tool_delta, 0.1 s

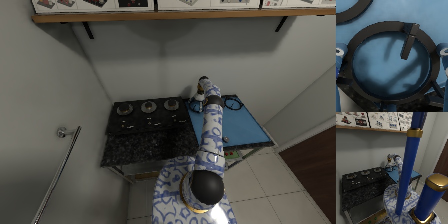R 265 727 696, 1 100 0, -80 1 -60, 142, tips 0 -82 147, 71 41 146, -69 40 147. Base. Camera 761, 0 76 65, 100 0 0

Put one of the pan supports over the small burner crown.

R495509450500500500490t500513504i484486506m510494503
